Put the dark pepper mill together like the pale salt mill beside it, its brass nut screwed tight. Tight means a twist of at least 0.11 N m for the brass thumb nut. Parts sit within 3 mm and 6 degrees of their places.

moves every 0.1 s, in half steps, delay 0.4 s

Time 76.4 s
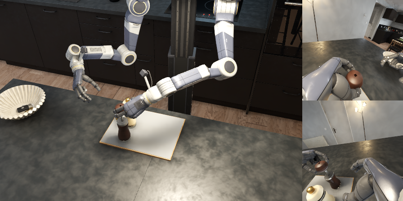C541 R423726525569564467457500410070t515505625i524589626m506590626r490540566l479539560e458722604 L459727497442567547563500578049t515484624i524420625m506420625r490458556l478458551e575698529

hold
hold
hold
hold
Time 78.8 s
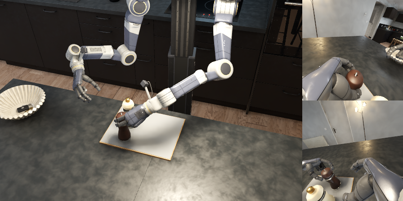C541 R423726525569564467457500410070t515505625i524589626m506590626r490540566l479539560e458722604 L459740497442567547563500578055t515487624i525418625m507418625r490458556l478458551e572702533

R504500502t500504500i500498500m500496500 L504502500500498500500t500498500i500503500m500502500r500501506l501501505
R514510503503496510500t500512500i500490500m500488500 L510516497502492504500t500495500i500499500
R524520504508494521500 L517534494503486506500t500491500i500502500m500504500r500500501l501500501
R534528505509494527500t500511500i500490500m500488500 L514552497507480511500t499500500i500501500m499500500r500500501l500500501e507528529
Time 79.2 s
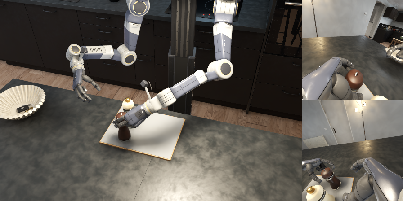C541 R423726525569564467457500410070t515505625i524589626m506590626r490540566l479539560e458722604 L459740497442567547563500578074t515497624i524408626m507409625r490459560l478460554e572702533

R537534508509494531500t500508500m500494500 L508560505509476513500t500497500i500503500m500504500e500532538
R537536508511492531500t500502500i500495500m500495500 L499552512507478513500t500497500i500504500m500505500e492528537
R535538507511492531500t500503500i500495500 L493534511505482509500t500496500e489518529
R535538507511492531500i500497499m500497499 L493518507502490504500t500496500i500504500m500505500e491510515
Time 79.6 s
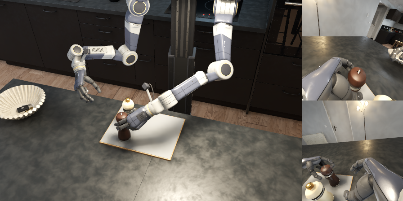C541 R425729525565570471459500409053t515513625i524581626m506580626r490540566l479539560e460723604 L460744496438565544558500581068t515493624i524409626m507411625r490460566l479461559e573705536

R536538505511492531500t500509498i500495499m500495498r500501498l500501498 L498504504500496502500t500496500i500504500m500505500e496502504
R538538506511492531500t500501500i500499500m500500499r500501500l500501500 Li500504500m500505500
R539538508511492531500m500501500r500500501 Lt500496500i500504500m500505500
R539538508511494531500l500500501 Lt500496500i500505500m500505500
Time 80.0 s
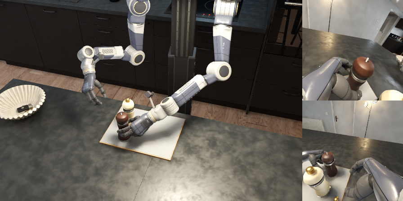C541 R432738527547586480464498407040t515519625i523575626m506573626r490540566l479539560e470725607 L459755497426557537545500590060t515489624i523414626m507416625r490460566l478461559e573711543

R537538508511494533500m500501501 L504498502i500505500m500505500
R537542508511492531500 Lt500496500i500505500m499500500
R533546507509492527500 L502500504t500496500i500505500
R522548506506496519500 L502502502t500501500i500505500m500499500
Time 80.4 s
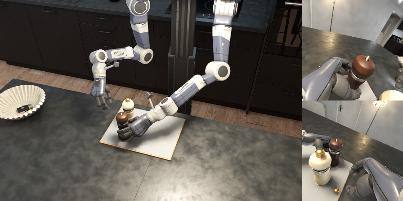C541 R439747528526596490471498404034t515523624i524572625m506571624r490541565l479540559e482725610 L459756497425556536543500590051t515486624i523418626m506422625r490460566l478461559e572711544

R510544503e524494504 L502502502t500495499i500503499m500505499r500500499
R504526500 L502502502t501481496i499509498m500511497r500500497l501500498
R502508502500500500500 Lt502468491i498515496m500516495
R502500502 Lt502466490i498516497m500516495r500500497l501500497
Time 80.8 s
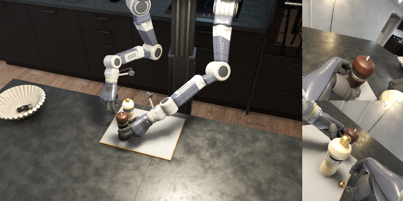C541 R446757530504600499476500403036t515521625i523572626m506572625r490540566l478539559e494723615 L459756497425556536543500590045t515483625i524423626m506423625r490460566l478461559e572711544

Lt502466489i498517496m500517495r500500497
R502500502 Lm499517495r500500497l500500498
R500514500 Lr500500497l500500498
R500530500t500505500i500495500m500495500 Lr500500497l500500498
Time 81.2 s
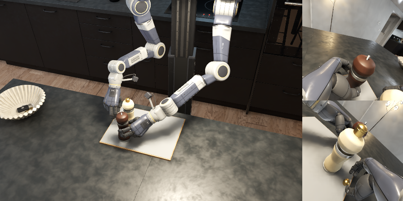C541 R447763530500600500477500403036t515521625i523572626m506572625r490540566l478539559e498722616 L459757497425556536543500590041t516481624i524425625m506425625r490460564l479461558e572711544

R500532502t500505499i500497499m500498499r500500499
R502528502t500509498i500495499m500496499r500500498l501500498 Lr500499497l500499498
R502516502t500501500i500499500m500499500r499500500l501500500
Rt500504500i500497500m500497500r500500499
